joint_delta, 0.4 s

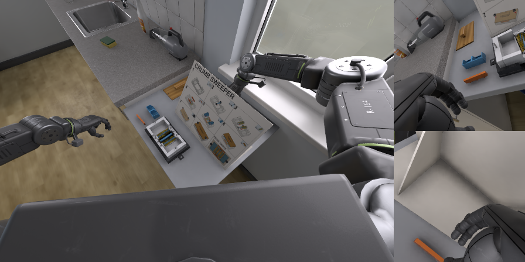R joints 84 37 -110 68 117 -66 -95, 547 -226 108, 13 -25 -96, -43 86 -28, 24, tips 13 21 104, 20 58 105, 5 58 105, -9 34 56, -18 33 49. L joints 98 90 -128 116 71 -27 8, 423 363 133, 0 0 -100, -90 43 -1, 24, tips 13 -21 104, 20 -57 105, 5 -58 105, -8 -34 55, -18 -32 50. Torso joints 849. Base. Head -5 62. Camera 118 -5 650, 47 -4 -88, -9 -100 0

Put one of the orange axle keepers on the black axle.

R424466515427486533450499t500500500m500500500r500499500l500500500 Lt500500500r500500500l500500500
